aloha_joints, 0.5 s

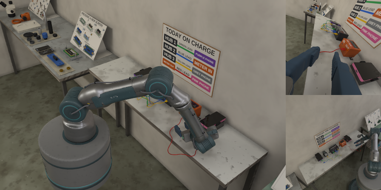R joints 32 60 90 59 81 19, 572 -88 943, 14 91 -39, 99 -9 14, 40. Torso joints 255. Base. Camera -99 -1096 2024, 31 74 -59, 93 -38 1
[0.552, 1.052, 1.567, 1.031, 1.407, 0.324, 0.44, 0.255, 0.000, 0.000, 0.000]

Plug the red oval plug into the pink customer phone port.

[0.638, 1.054, 1.680, 1.313, 1.300, 0.275, 0.44, 0.255, 0.000, 0.000, 0.000]
